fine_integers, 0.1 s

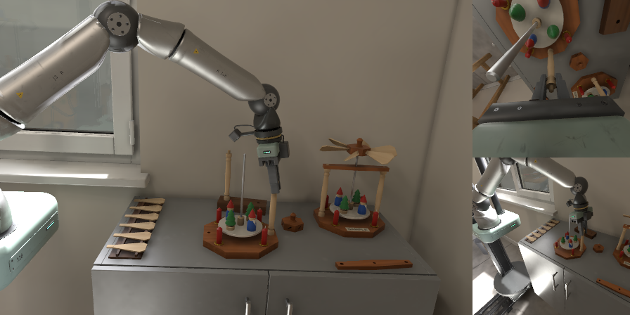R 675 198 152, 20 -6 -98, 26 97 0, 17. Camera 522 -693 492, 5 96 -29, 100 -4 5
67517,19812,15151,3830,29087,-434,1686

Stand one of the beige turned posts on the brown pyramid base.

67526,19809,15152,3830,29082,-430,2686
